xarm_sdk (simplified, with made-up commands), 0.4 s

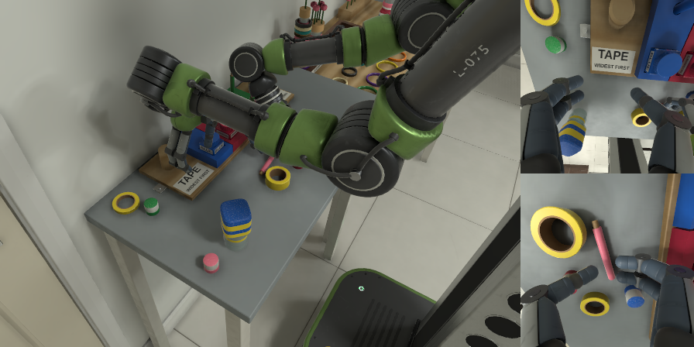R 468 35 27, 0 0 -100, 100 -6 0, 22, tips 0 -20 130, 12 19 130, -12 19 131. L 556 204 113, 1 0 -100, 1 -100 0, 65, tips 0 42 145, 12 -41 146, -12 -40 146. Base. Camera 135 650 689, 35 -59 -72, -84 -53 3
right.set_servo_cartesian([468.2, 35.3, 26.6, 179.9, -0.1, 86.7])
right.set_gripper_position(145)
right.move_thumb(0.0, -20.0, 129.8)
right.move_index(11.5, 18.6, 130.1)
right.move_middle(-11.5, 18.8, 131.0)
left.set_servo_cartesian([555.6, 203.6, 112.6, -179.9, -0.3, 0.5])
left.set_gripper_position(441)
left.move_thumb(0.0, 42.0, 145.3)
left.move_index(11.5, -40.6, 146.4)
left.move_middle(-11.5, -40.4, 146.5)
base.move(0.0, 0.0, 0.0)

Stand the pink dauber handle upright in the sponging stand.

right.set_servo_cartesian([468.5, 35.3, 26.5, 180.0, -0.1, 86.7])
right.move_thumb(0.0, -20.2, 129.9)
right.move_index(11.5, 18.7, 130.2)
right.move_middle(-11.5, 19.3, 130.2)
left.set_servo_cartesian([555.8, 203.9, 112.5, -179.9, -0.3, 0.5])
left.set_gripper_position(793)
left.move_thumb(0.0, 70.2, 147.4)
left.move_index(11.5, -67.9, 148.4)
left.move_middle(-11.5, -71.6, 147.5)
base.move(0.0, 0.1, 0.0)
